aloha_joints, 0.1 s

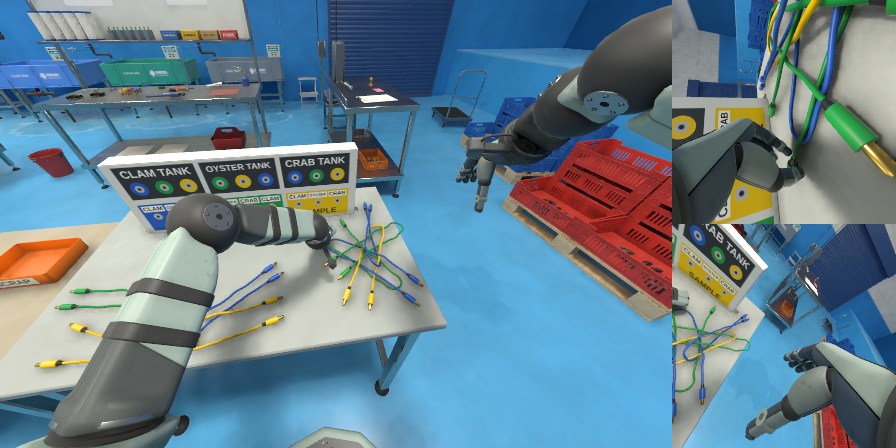R joints 153 30 57 88 71 -23 -35, 529 -205 1128, 0 0 -100, 100 0 0, 81, tips 13 -10 103, 18 89 104, 3 90 105, -11 90 102. L joints 113 5 37 79 36 18 -54, 666 123 817, 30 45 -84, -87 50 -4, 10, tips 12 -23 105, 13 -55 106, 5 -36 63, -9 -34 55. Torso joints 627. Base. Head 7 41. Camera 138 9 1367, 74 9 -66, 12 -99 0
[1.975, 0.096, 0.651, 1.381, 0.624, 0.314, -0.934, 0.12, 0.012, -0.023, 0.105, 0.013, -0.055, 0.106, 0.005, -0.036, 0.063, -0.009, -0.034, 0.055, 2.667, 0.532, 0.995, 1.537, 1.248, -0.394, -0.613, 1.00, 0.013, -0.010, 0.103, 0.018, 0.089, 0.104, 0.003, 0.090, 0.105, -0.011, 0.090, 0.102, 0.627, 0.000, 0.000, 0.000, 0.116, 0.723]

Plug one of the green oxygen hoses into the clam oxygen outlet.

[1.972, 0.096, 0.649, 1.380, 0.621, 0.317, -0.935, 0.13, 0.012, -0.023, 0.105, 0.012, -0.055, 0.106, 0.005, -0.036, 0.063, -0.009, -0.034, 0.056, 2.667, 0.531, 0.995, 1.536, 1.248, -0.395, -0.614, 1.00, 0.013, -0.010, 0.103, 0.018, 0.089, 0.104, 0.003, 0.090, 0.105, -0.011, 0.090, 0.102, 0.627, 0.000, 0.000, 0.000, 0.116, 0.723]
